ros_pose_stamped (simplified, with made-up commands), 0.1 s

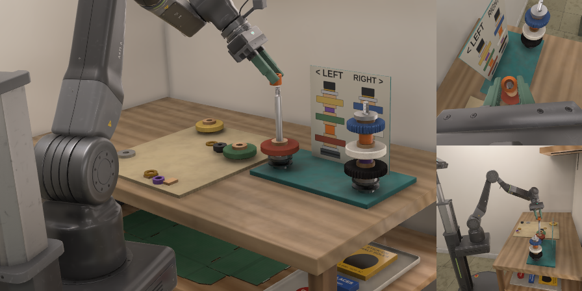R 604 -189 232, 2 -64 -77, -100 -3 0, 27. Base. Camera -926 -705 617, 87 38 -32, 38 -92 -6
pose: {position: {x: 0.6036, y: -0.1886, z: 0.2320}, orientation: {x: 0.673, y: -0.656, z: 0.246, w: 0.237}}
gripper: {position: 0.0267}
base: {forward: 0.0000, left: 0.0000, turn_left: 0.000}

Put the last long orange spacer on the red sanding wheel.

pose: {position: {x: 0.6046, y: -0.1929, z: 0.2265}, orientation: {x: 0.670, y: -0.659, z: 0.245, w: 0.239}}
gripper: {position: 0.0177}
base: {forward: 0.0000, left: -0.0001, turn_left: 0.000}
